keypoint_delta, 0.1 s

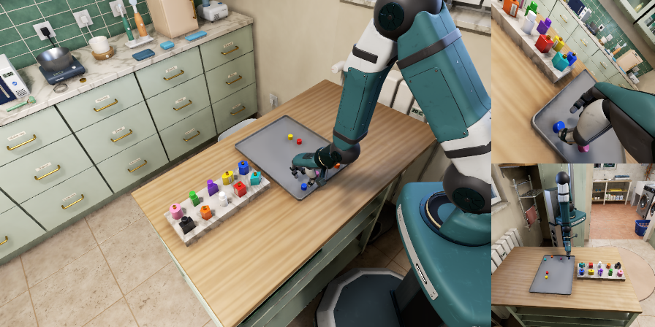R 124 746 635, 1 100 5, -70 -3 71, 23, tips 15 20 124, 15 73 125, 6 43 74. Base. Camera 1550, -6 72 70, 100 9 0

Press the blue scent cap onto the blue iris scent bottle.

R502500499508498491502501498t500500500i500500500m500501500 B500500500
